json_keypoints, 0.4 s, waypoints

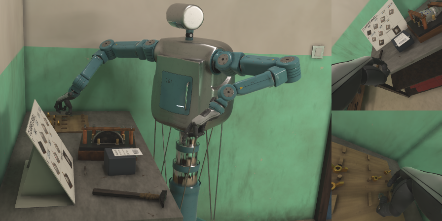R 370 -594 875, 0 0 -100, 25 -97 0, 19, tips 17 23 107, 17 71 108, 6 43 74. L 379 359 988, 0 0 -100, -95 30 0, 0, tips 33 -78 95, 29 -110 121, 5 -40 64. Base. Camera 1661 1331 1535, -72 -65 -26, -68 73 6
{"right": {"points": [369.7, -594.1, 994.5, 365.5, -575.6, 874.5, 375.0, -613.1, 874.6], "thumb": [16.8, 23.3, 106.9], "index": [16.9, 70.6, 107.9], "middle": [6.4, 43.2, 73.8]}, "left": {"points": [379.0, 359.3, 1108.0, 369.7, 362.2, 988.0, 388.7, 356.1, 988.0], "thumb": [32.7, -78.1, 94.7], "index": [29.1, -110.2, 120.9], "middle": [5.2, -39.9, 64.3]}, "base": [0.0, 0.0, 0.000]}

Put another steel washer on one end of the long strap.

{"right": {"points": [362.9, -597.0, 973.2, 359.2, -577.9, 853.2, 367.9, -616.1, 853.2], "thumb": [16.8, 23.5, 107.3], "index": [16.9, 69.8, 107.8], "middle": [6.4, 43.6, 73.4]}, "left": {"points": [379.1, 359.3, 1107.9, 369.8, 362.1, 987.9, 388.8, 356.1, 988.0], "thumb": [32.7, -78.1, 94.6], "index": [29.1, -110.0, 121.0], "middle": [5.2, -39.9, 64.2]}}
